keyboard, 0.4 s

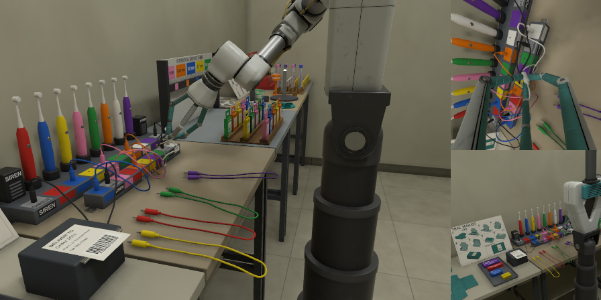R -166 283 1015, -60 77 21, 64 63 -44, 9, tips 0 -13 199, 10 6 198, -8 5 198. Base. Camera 391, 0 31 95, 100 1 0

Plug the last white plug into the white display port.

> a9 r37 w14 k10 e10 l8 x9 thumb 0 1 0 index -1 -1 -1 middle 2 -1 -1
